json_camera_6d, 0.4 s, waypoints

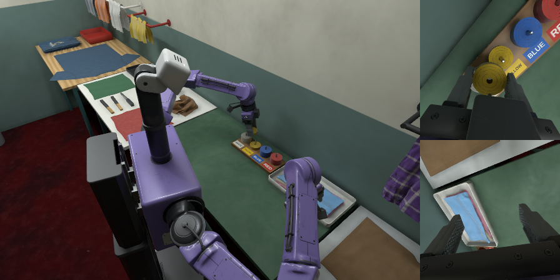R 303 211 841, 30 60 74, -84 54 -9, 93. L 206 -48 1293, 22 80 56, -36 60 -71, 54. Base. Camera 887, -3 -78 -63
{"right": {"position": [0.303, 0.211, 0.841], "rotation": [0.453, 0.596, -0.663, -0.838, 0.539, -0.088], "gripper": 0.093}, "left": {"position": [0.206, -0.048, 1.293], "rotation": [0.907, 0.042, -0.419, -0.358, 0.601, -0.715], "gripper": 0.054}, "base": [0.000, 0.000, 0.000]}

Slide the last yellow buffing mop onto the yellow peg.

{"right": {"position": [0.303, 0.210, 0.841], "rotation": [0.454, 0.596, -0.662, -0.837, 0.539, -0.088], "gripper": 0.093}, "left": {"position": [0.224, -0.023, 1.277], "rotation": [0.901, 0.045, -0.431, -0.371, 0.594, -0.714], "gripper": 0.053}, "base": [0.000, 0.000, 0.000]}
